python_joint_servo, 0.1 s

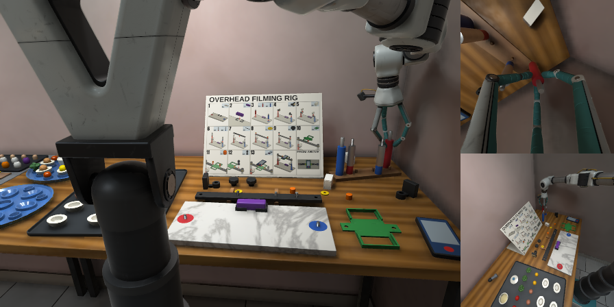R joints 70 49 -76 32 -105 69 -134, 654 -611 902, 10 -19 -98, 46 -86 21, 21, tips 0 -18 198, 15 8 199, -14 7 199. Torso joints 472. Base. Camera -368 -224 1253, 92 15 -35, 14 -99 -5
arm.servo_j([1.227, 0.860, -1.327, 0.556, -1.829, 1.210, -2.340])
arm.gripper.move(0.021)
arm.move_thumb(0.000, -0.018, 0.198)
arm.move_index(0.015, 0.008, 0.199)
arm.move_middle(-0.014, 0.007, 0.199)
torso.move(0.472)
base.move(0.000, 0.000, 0.000)

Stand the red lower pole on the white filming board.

arm.servo_j([1.233, 0.868, -1.329, 0.570, -1.831, 1.218, -2.334])
arm.gripper.move(0.006)
arm.move_thumb(0.000, -0.007, 0.195)
arm.move_index(-0.001, -0.001, 0.192)
arm.move_middle(0.003, -0.002, 0.193)
